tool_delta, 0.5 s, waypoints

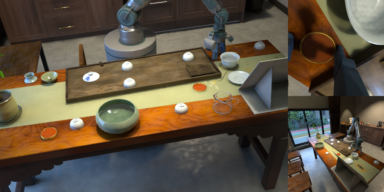R 357 991 1615, -9 99 -8, -63 -12 -76, 84. Base. Camera 977, -4 61 79, 100 6 0

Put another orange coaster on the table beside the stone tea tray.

R500500500500500500481
